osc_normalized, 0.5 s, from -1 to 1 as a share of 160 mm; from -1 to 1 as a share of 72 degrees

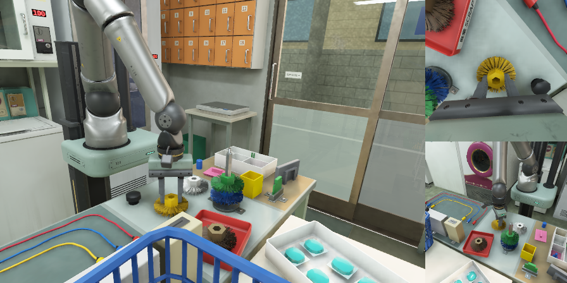R 435 -46 33, -1 0 -100, -69 -73 0, 35. Camera 891 -463 399, -58 75 -31, 78 62 4

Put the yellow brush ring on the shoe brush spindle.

[0.006, 0.007, 0.288, 0.000, 0.001, 0.068, 0.99]
